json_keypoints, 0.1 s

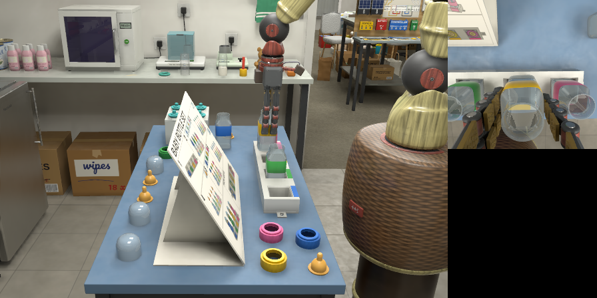R 376 -230 150, 1 -1 -100, -31 -95 1, 53. Base. Camera 924 867 578, -32 -86 -39, -94 35 1
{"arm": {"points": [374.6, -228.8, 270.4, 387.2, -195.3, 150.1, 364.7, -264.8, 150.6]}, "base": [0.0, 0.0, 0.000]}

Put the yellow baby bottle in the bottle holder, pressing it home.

{"arm": {"points": [363.7, -215.0, 260.2, 374.9, -187.0, 140.2, 354.3, -243.6, 140.2]}}
